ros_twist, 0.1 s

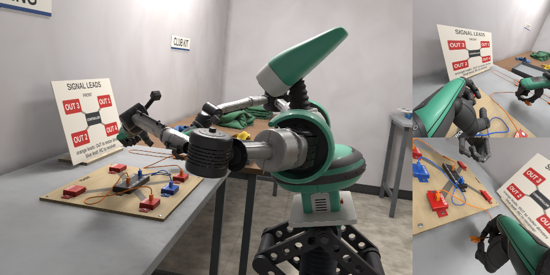R 494 -140 33, -1 9 -100, 84 54 4, 0, tips 17 38 106, 19 51 108, 7 44 64, -10 42 57, -22 42 52. L 562 78 132, -23 -68 -70, -90 43 -12, 12, tips 18 -28 106, 18 -66 107, 7 -43 74, -10 -40 66, -21 -39 60. Base. Camera 46 1324 419, 24 -95 -19, -96 -26 8

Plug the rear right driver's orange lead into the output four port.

right_twist: {linear: {x: 0.015, y: 0.065, z: 0.095}, angular: {x: 0.39, y: -0.04, z: -0.53}}
right_gripper: {position: 0.001}
right_thumb: {thumb_x: 0.000, thumb_y: 0.000, thumb_z: 0.000}
right_index: {index_x: 0.000, index_y: 0.000, index_z: 0.000}
right_middle: {middle_x: 0.000, middle_y: 0.000, middle_z: 0.000}
right_ring: {ring_x: 0.000, ring_y: 0.000, ring_z: 0.000}
right_little: {little_x: 0.000, little_y: 0.000, little_z: 0.000}
left_twist: {linear: {x: 0.000, y: 0.000, z: 0.000}, angular: {x: 0.00, y: 0.00, z: 0.00}}
left_gripper: {position: 0.012}
left_thumb: {thumb_x: 0.000, thumb_y: 0.000, thumb_z: 0.000}
left_index: {index_x: 0.000, index_y: 0.000, index_z: 0.000}
left_middle: {middle_x: 0.000, middle_y: 0.000, middle_z: 0.000}
left_ring: {ring_x: 0.000, ring_y: 0.000, ring_z: 0.000}
left_little: {little_x: 0.000, little_y: 0.000, little_z: 0.000}
cmd_vel: {linear: {x: 0.000, y: 0.000}, angular: {z: 0.00}}
